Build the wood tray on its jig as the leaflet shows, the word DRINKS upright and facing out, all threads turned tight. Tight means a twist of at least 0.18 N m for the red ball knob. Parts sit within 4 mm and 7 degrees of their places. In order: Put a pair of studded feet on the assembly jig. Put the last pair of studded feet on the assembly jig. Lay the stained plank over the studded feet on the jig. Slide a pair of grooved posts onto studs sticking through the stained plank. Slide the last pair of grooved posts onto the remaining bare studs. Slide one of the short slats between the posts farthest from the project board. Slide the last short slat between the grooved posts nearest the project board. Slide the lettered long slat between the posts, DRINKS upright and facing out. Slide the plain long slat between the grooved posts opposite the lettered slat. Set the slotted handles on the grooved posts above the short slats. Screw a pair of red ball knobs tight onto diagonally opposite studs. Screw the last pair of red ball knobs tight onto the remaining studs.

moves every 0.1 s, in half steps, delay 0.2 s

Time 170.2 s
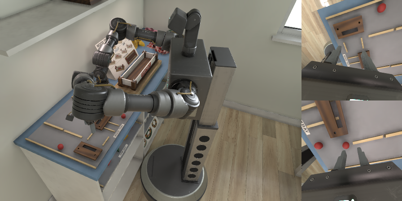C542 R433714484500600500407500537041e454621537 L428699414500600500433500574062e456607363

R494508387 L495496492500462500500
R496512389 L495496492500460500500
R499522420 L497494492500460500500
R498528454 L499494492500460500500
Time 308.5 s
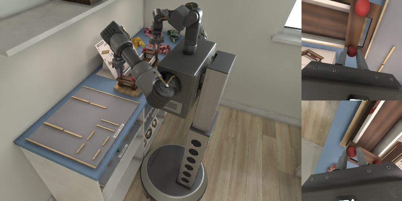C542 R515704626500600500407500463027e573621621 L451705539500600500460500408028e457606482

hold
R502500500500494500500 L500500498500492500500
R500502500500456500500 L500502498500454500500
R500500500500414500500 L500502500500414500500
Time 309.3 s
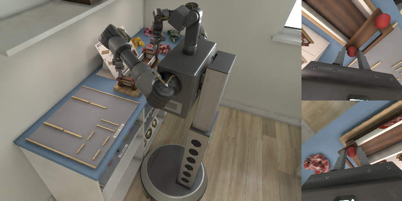C542 R515704626500600500445500417035e573621621 L451705540500600500520500402036e455609481

R500500498500388498500e494490497 L498500500500388500500
R500500498500386500500 L498500500500386500500
R500500500500386500500 L500500500500388500500e492520499
R502500500500388500500 L502500500500388500500e496510500
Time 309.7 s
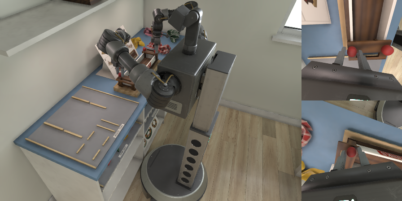C542 R515704626500600500523500403035e572619621 L451705540500600500585500448036e451615481

R500500500500386500500 L502500500500386500500e498504500
R500500500500388500500 L500500498500386502500e500498500
R500498500502388500500 L498500498500388502500e500500500
R500498498502388500500 L500500500500388500500e500502500
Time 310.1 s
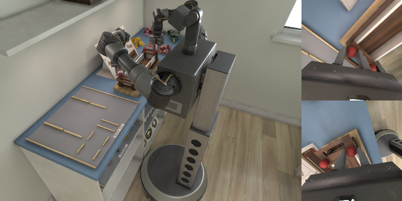C542 R515704626500600500581500441035e572617621 L451705540500600500599500516036e450618480

R500500498500386500500 L500500500500388500500e502498500
R500500500500388500500 L500498500500388500500e500500500
R500498500500388500500 L500498498500388500500e500498500
R500498498500386500500e500504500 L500500498500386500500e498498498
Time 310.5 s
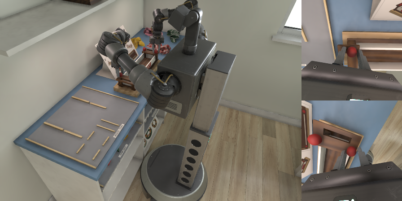C542 R515704626500600500598500519035e572615620 L451705539500600500556500583036e450618480

R500500498500386500500 L500500500500386500500e500502500
R500500500500388500500 L500500500500386500500e500500500
R500500500500388500500 L500500500500388500500e500496498
R500500500500388500500e500502500 L500500500500388500500e500500500
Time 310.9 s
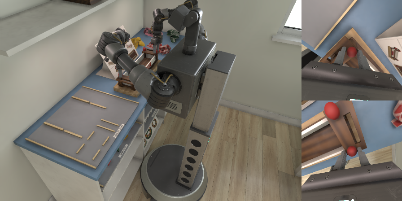C542 R515704626500600500545500589035e572615620 L451705539500600500468500595036e450618480

R500498500502386500500 L500500498500386500500e500502500
R500498500502386500500 L500500500500386500500e502496500
R500500500500386500500e498500500 L500498500500386500500
R500500500500388500500 L500498498500388500500e498504500
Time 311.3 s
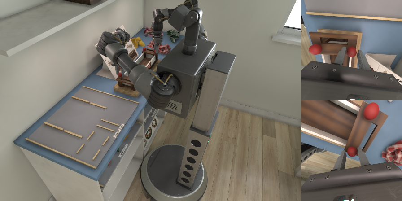C542 R515704626500600500476500597035e572615620 L451705539500600500414500551036e450618480

R500500500500388498500e500506502 L500500498500386500500e500498498
R500498498500394498500 L500500500500394500500e502496500
R500500498500432500500 L500500500500432500500
R500500500500474500500 L500500500500474500500
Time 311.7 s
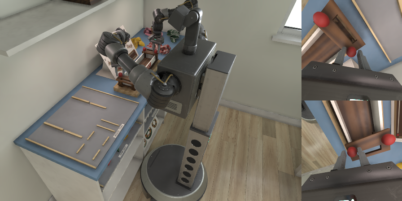C542 R515704626500600500413500550035e572614620 L451705539500600500404500473036e450618480

hold
R500500500500500500464 L500500500500500500464
hold
hold
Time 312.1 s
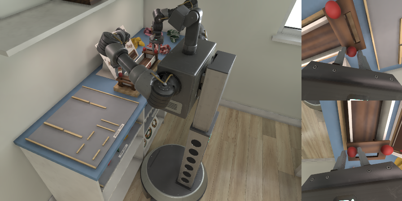C542 R515704626500600500402500521035e572614620 L451705540500600500417500445036e450618481

hold
hold
hold
R500498498500508500500 L500498498502508500500
R500498498500546500500 L500498498502546500500
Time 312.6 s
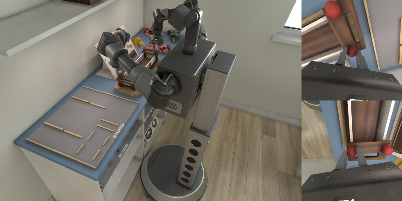C542 R515704626500600500402500521028e572614620 L451705540500600499417499445028e450618481

R500498498500586500500 L500498500500586500500
R500498498500608500500 L500498500500608500500e514470503
R502498498500612500500 L500498498500612500500
R502498498500612500500 L500498498500612500500
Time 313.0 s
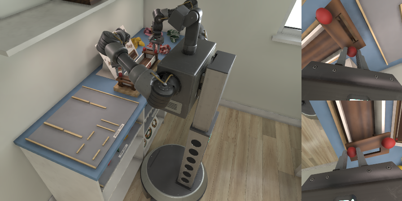C542 R515704626500600500414500550028e572616620 L451705540500600500404500474028e450616480

R502498498500612500500 L500498498500612500500
R500498498500612500500 L500498498500612500500
R500498498500612500500e500504500 L500498498502612502500e502494500
R502498498500612500500 L500498498502612502500e498502500
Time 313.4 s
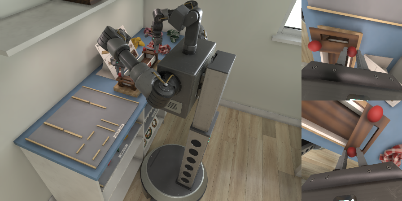C542 R515704626500600500467500594028e572618621 L451705540500600500410500543028e453611481

R500498498500612500500 L498498500500612500500e500502500
R500498498500612500500 L498498500500612500500e502498500
R502498498500614500500 L500498500502612502500e498500498
R500498498500614500500 L500498500502614500500e498500498
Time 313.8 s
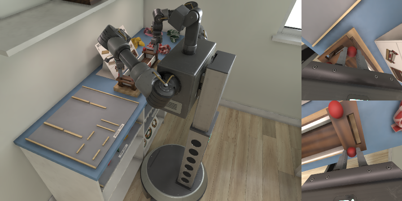C542 R515704626500600500546500589028e573619621 L451705539500600500469500595028e454610481

R500498498500612498500e496492498 L500498500502614500500e498498498
R500498498500614498500 L500498500502614500500e500498500
R500498496500614498500 L500498500502612500500e498502500
R500498496498612500500 L500498500502612500500e498500498
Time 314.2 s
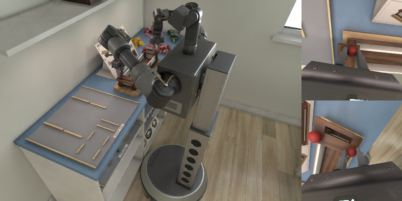C542 R515704626500600500598500518028e573620621 L451705539501600500557500582028e454610481

R500498496498612500500 L500498500502614500500e500496498
R500498496498612500500e498498500 L500498500502614500500e500498500
R500498496500614500500e496488498 L500498500502614500500e500500500
R500498498498612500500 L500498500500612500500e500502500
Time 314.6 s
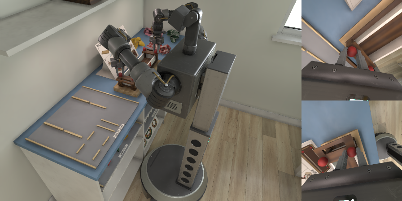C542 R515704626500600500581500441028e573621621 L451705539501600500599499515028e454610481

R500498498498612500500 L500498500500612500500e502498500
R500498498498612500500 L500498500500612500500e502496500
R500498498500612500500 L500498498502612500500e500498500
R500498498500614500500e500502500 L500498498502614500500
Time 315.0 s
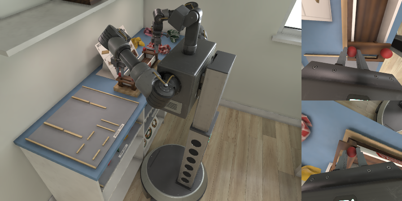C542 R515705626500600500512500401028e573620621 L451705540501600500579499438028e454610481

R500498498500612500500e498492498 L500498500500612500500
R500498498500614500500 L500498500500614502500
R500498498500606500500 L500498500500606500500
R500496498500568500500e500500500 L500498498500568500500
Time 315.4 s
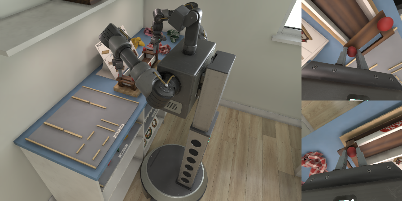C542 R515705626500600500436500423028e573620621 L451705539501600500510500400028e456607482

R500496498500526500500
R500496498500504500500 L500498498502504500500
hold
hold
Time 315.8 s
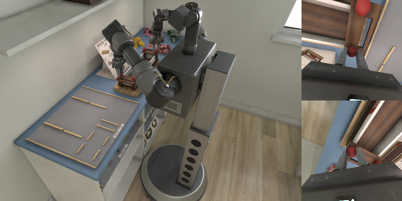C542 R515705626500600500407500464028e573620621 L451705540500600499460500408028e459604482

hold
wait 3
R500496498500500500510 L500498500500500500510
R500496498500500500508 L500498500500500500508
hold
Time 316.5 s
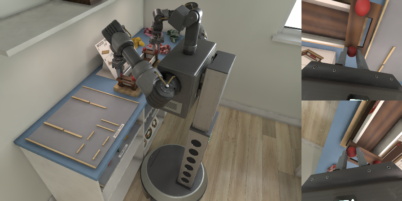C542 R515705626500600500407500464028e573620621 L451705539500600500460500408028e459604482

L500498498
R500498498
hold
R500500500500476500500 L500500500500476500500
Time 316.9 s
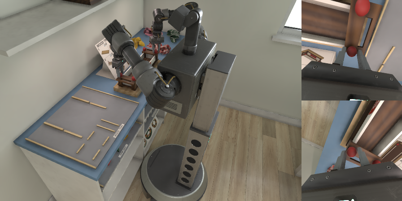C542 R515704626500600500407500464036e573620621 L451705539500600500460500408036e459604482

R500500500500434500500 L500500498500434500500
R500500500500402500500e498490498 L500500498500402500500
R500500498500390500500 L500500500500392500500
R500500498500388500500 L500500500500390500500
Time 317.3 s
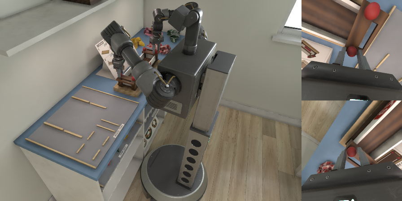C542 R515704626500600500416500445036e573620621 L451705539500600500480500402036e458605482

R500500500500390500500 L500500498500390500500
R500500500502390500500e496490498 L500500500500390500500
R500500500502390500500 L500502500500390500500
R500500498500390500500 L500500498500392500500
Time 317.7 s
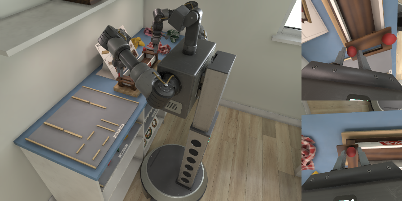C542 R515704626499600500490500400036e573619621 L451705539500600500564500423036e453610481

R500500500500388498500e496490498 L500500498500390500500
R500498500502390500500 L500500500498390500500
R500498500502388500500 L500500500498390500500e498514502
R500500500500390500500 L500500500500392500500e502500502
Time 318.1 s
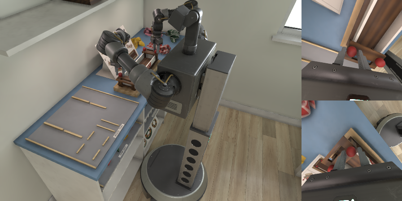C542 R515704625500600500557500418036e572617621 L451705539500600500598500481036e450616480

R500498500500388500500 L500500500500390502500e502496500
R500498498500388500500 L500500498500388500500e500502502
R500500498500390500500e500504502 L500500498500390500500e500498500
R500500500500390500500 L500500500500392500500e502494500
